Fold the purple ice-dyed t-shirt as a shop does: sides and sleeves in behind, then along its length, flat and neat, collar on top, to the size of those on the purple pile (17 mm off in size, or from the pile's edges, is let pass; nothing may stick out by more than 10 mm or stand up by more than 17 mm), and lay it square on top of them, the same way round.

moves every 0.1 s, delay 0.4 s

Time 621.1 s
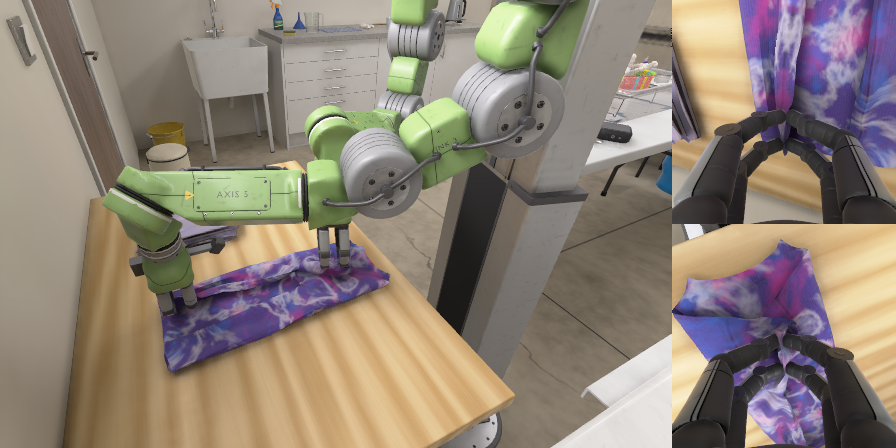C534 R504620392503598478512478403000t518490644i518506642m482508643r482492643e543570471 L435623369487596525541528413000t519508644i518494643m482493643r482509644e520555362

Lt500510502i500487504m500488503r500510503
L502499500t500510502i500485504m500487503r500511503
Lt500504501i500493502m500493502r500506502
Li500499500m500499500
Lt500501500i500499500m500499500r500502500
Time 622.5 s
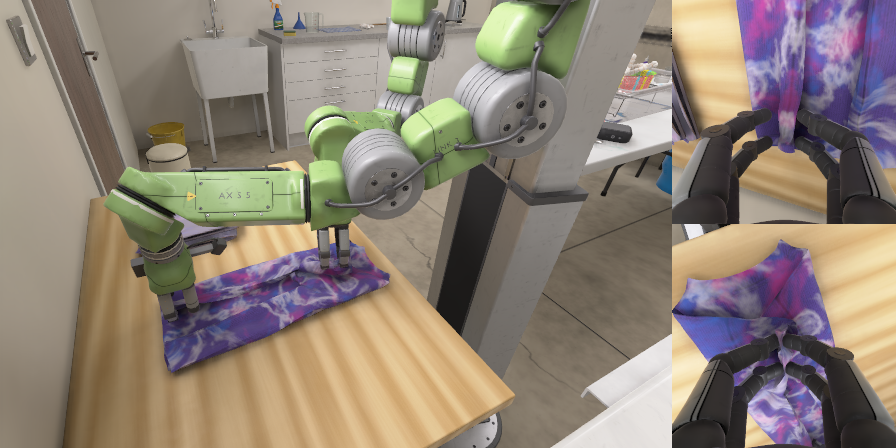C534 R504620392503598478512478403000t518490644i518506642m482508643r482492643e543570471 L436623369487596525541528413028t519522647i518478647m482478647r482522647e520556362

L501499500
hold
hold
L501497500499503500500
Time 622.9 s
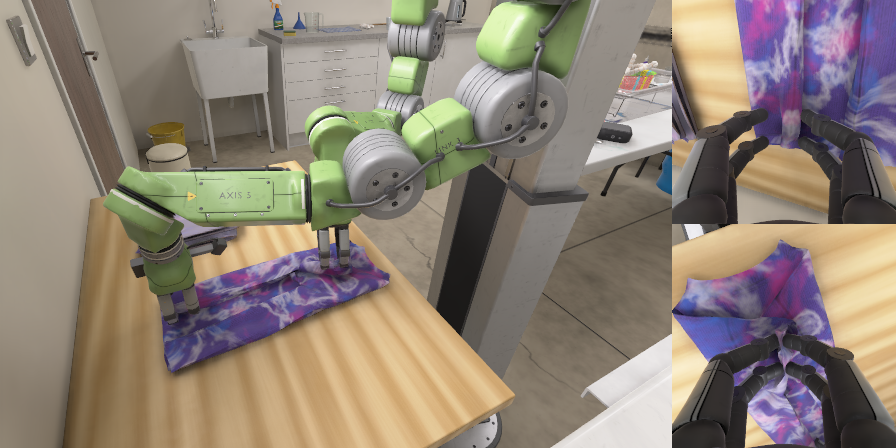C534 R504620392503598478512478403000t518490644i518506642m482508643r482492643e543570471 L436623368487596525541528413037t519526647i518474647m482474647r482526647e521556362

L502495499499505500500
L502493499499507500500
L503493498499507500500
L503492497498508501500
L504492497498508501500
L504492496498509501500
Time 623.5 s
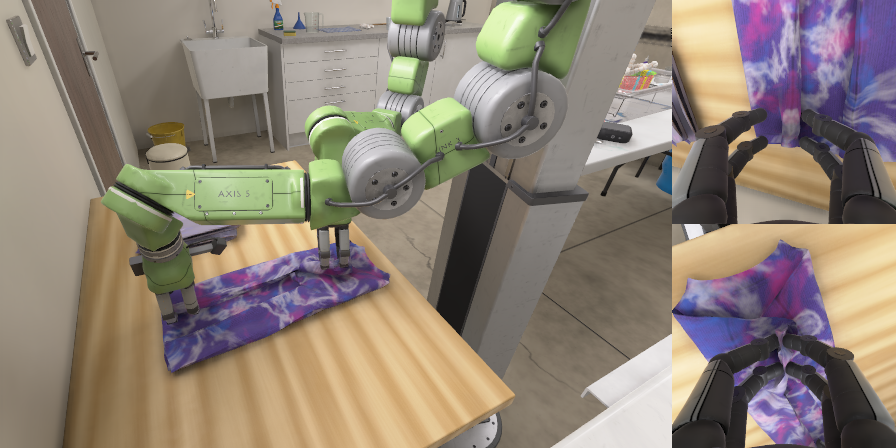C534 R504620392503598478512478403000t518490644i518506642m482508643r482492643e543570471 L437622368488596524538527411038t519527647i518473647m482473647r482527647e520555362

L505491495498510500500
L506491494498510500500
R501500500499501500500 L506490494498511501500
L507491493498511501500
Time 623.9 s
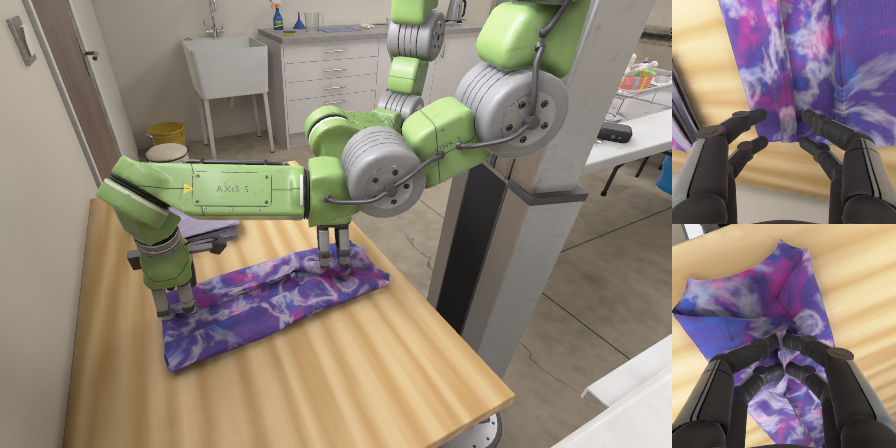C534 R504620392503598478512478403000t518490644i518506642m482508643r482492643e543570471 L438619367490597523528525407038t519527647i518473647m482473647r482527647e520555362

R501501501500502500500 L508490492498511501500
R500501500500502500500 L509490491497512500500
R500501500500502500500 L510490491497512500500
R500500500500502500500 L510490490498512501500
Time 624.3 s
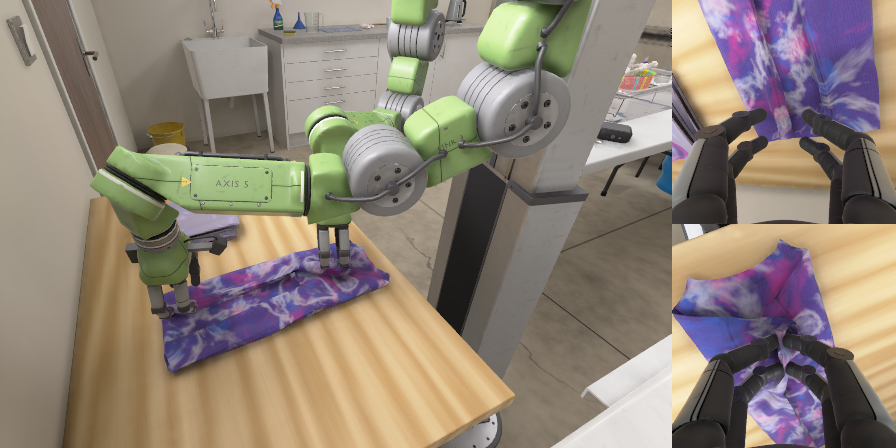C534 R504620392503597478512477403000t518490644i518506642m482508643r482492643e543570471 L440615364493597522514523404038t519527647i518473647m482473647r482527647e521554362

R500500500500502500500 L511491489498513501500
R500500500500502500500 L511490488497513500500
R501501500500502500500 L512490488497513500500
R501501500500502500500 L513491488497513501500
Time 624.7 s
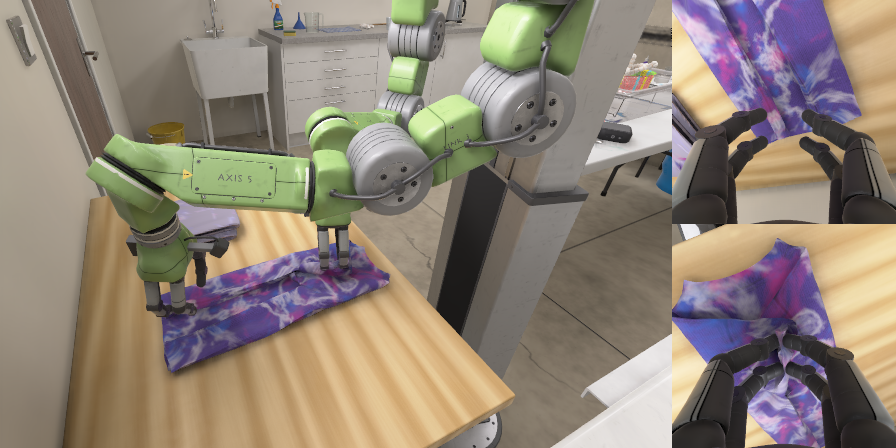C534 R504621392503597477510477403000t518490644i518506642m482508643r482492643e543570471 L443611360495598519497519402038t519527647i518473647m482473647r482527647e522553361

R501500500500502500500 L513491487497513501500
R500500500500502501500 L513492487497513500500
Ri500472483r500530482 L513492486498513500500
R501500501500501500500t500516492i500480489m500477488r500523488 L513493486498513501500
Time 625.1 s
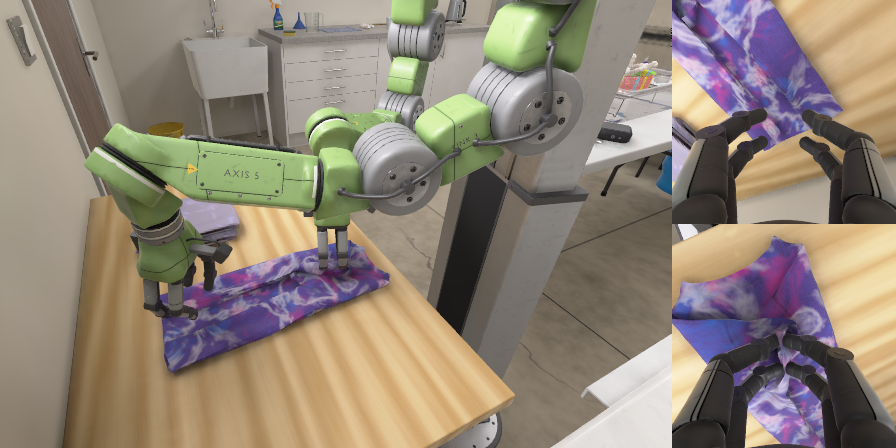C534 R504621392502597478507477403000t518490644i518506642m482508643r482492643e543570471 L448608355498599517479516404038t519527647i518473647m482473647r482527647e525553360

R501500501t500503499i500497499m500495498r500505498 L513493486497513501500
Rt500494502i500510504m500508503r500492503 L513493487497513500500
R501499500t500493502i500513504m500510503r500490503 L513494486497512500500
R501498500t501489502i500518504m500515503r500485503 L512495486497512501500
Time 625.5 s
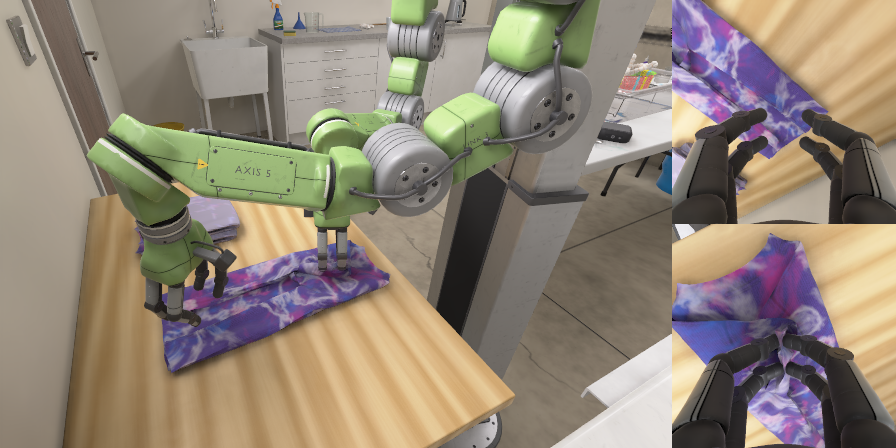C534 R503621392501597478505478403000t518490644i518506642m482508643r482492643e543571471 L453604350499599513461512409038t519527647i518473647m482473647r482527647e528553360

R501497500t500496501i500508501m500507501r500493501 L512495487497512501500
Rt500494500i500507500m500507500r500493500 L511496488498512500500
R501497501t500498500i500501500m500502500r500498500 L511496488498512500500
R500497501t500494500i500505500m500505500r500494500 L510497488498511501500
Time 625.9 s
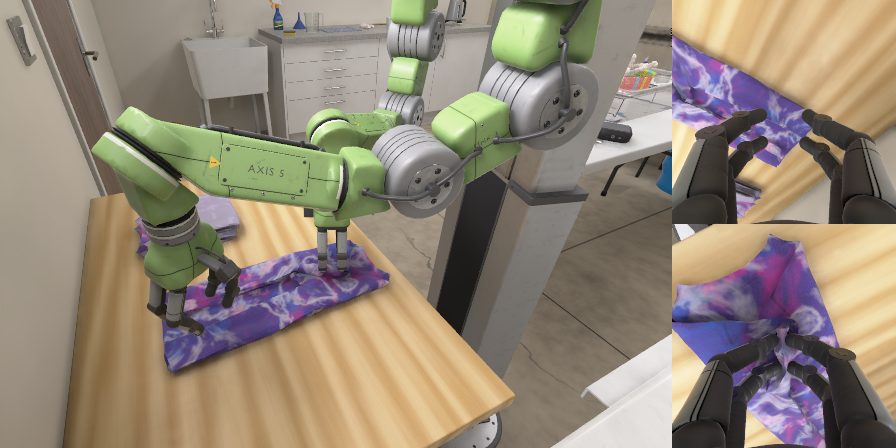C534 R504621392501597478504478403010t518486646i518512645m482513646r482488645e543571471 L458602344500600510445508417038t519527647i518473647m482473647r482527647e531553359

R500497501t500497500i500502500m500502500r500497500 L510498488497511501500
R501497500t500494500i500506500m500506500r500494500 L508498489497510500500
R501496500t500498500i500503500m500502500r500498500 L507498491498510500500
R500496500t500495500i500506500m500506500r500495500 L507499491498509501500
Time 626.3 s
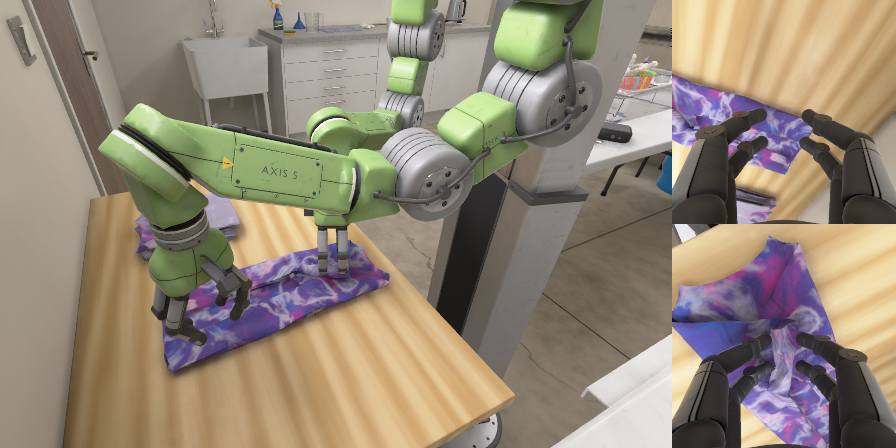C534 R504621392501597478504478403028t518478646i518522647m482522647r482478646e543570471 L463600338501600507431505428038t519527647i518473647m482473647r482527647e533554359

R500496501t500498500i500503500m500503500r500498500 L507500492498509501500
R501496501t500495500i500505500m500505500r500495500 L507500493498508500500
R502496501t500497500 L506499493498508500500
R501497500 L505500494499507500500
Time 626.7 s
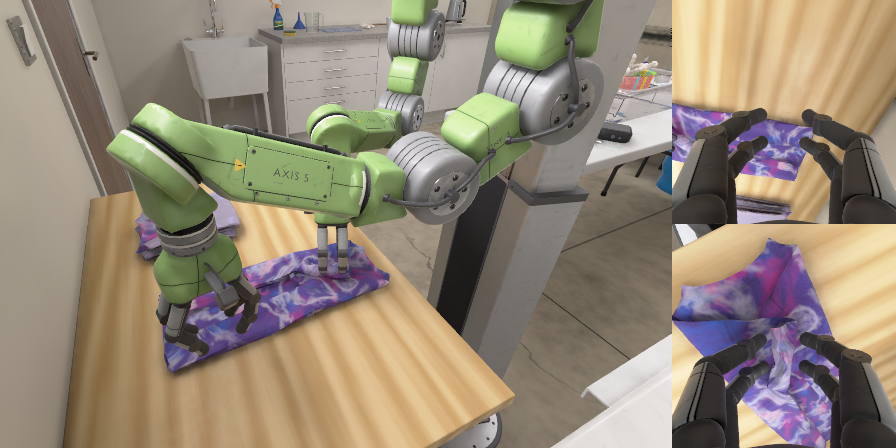C534 R504619392501597478504478403037t518473647i518526647m482526647r482473647e543570471 L466600333501600503421502439038t519527647i518473647m482473647r482527647e535555358

R501498500 L504500495499506501500
hold
R501499501
hold
